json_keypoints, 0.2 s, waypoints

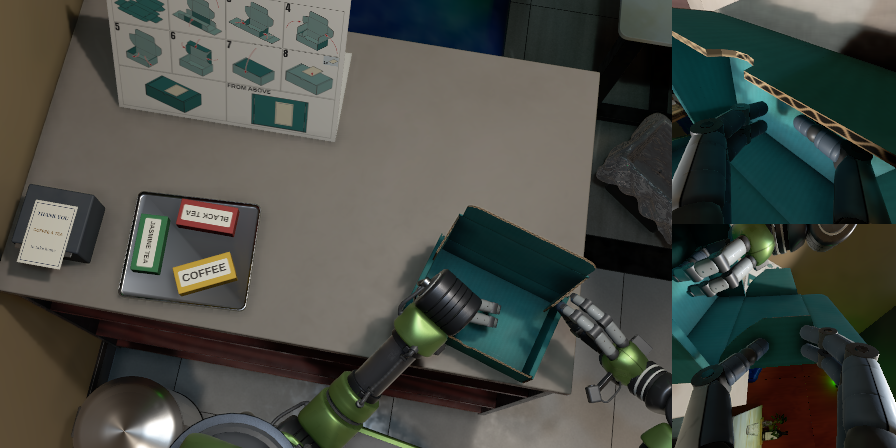R 477 -136 160, 43 90 9, -12 -4 99, 35, tips 0 -26 145, 12 26 146, -12 26 147. L 456 -13 27, 22 -56 -80, 5 83 -56, 28, tips 0 19 143, 12 -26 147, -12 -26 147. Base. Camera 134 138 1365, 28 9 -96, 33 -94 0
{"right": {"points": [425.0, -243.9, 149.9, 480.0, -135.0, 132.8, 473.5, -137.1, 187.6], "thumb": [0.0, -26.2, 145.2], "index": [11.5, 25.9, 146.4], "middle": [-11.5, 26.3, 146.7]}, "left": {"points": [429.2, 53.6, 122.9, 457.1, 6.4, 13.5, 454.9, -33.0, 40.4], "thumb": [0.0, 19.1, 143.3], "index": [11.5, -25.7, 146.6], "middle": [-11.5, -25.7, 146.6]}, "base": [0.0, 0.0, 0.000]}

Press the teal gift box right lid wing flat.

{"right": {"points": [438.0, -215.8, 149.8, 496.9, -108.8, 133.0, 482.8, -107.2, 187.2], "thumb": [0.0, -26.9, 146.1], "index": [11.5, 26.5, 146.2], "middle": [-11.5, 26.7, 146.9]}, "left": {"points": [429.6, 53.7, 114.1, 457.4, 19.1, -4.2, 454.0, -45.7, 40.1], "thumb": [0.0, 50.6, 147.8], "index": [11.5, -25.8, 146.6], "middle": [-11.5, -25.8, 146.5]}, "base": [0.0, 0.1, 0.000]}
